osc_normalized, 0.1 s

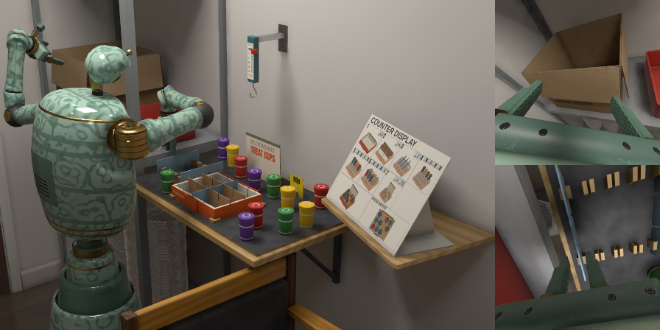R 419 114 100, 0 0 -100, 1 -100 0, 26. L 185 631 423, 82 41 -41, 16 -83 -53, 110. Base. Camera -895 -2140 1033, 56 75 -36, 80 -60 -1

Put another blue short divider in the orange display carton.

[0.050, -0.004, -0.070, 0.000, 0.000, 0.000, 0.52, 0.000, 0.000, 0.000, 0.000, 0.000, 0.000, -1.00, 0.000, 0.000, 0.000]
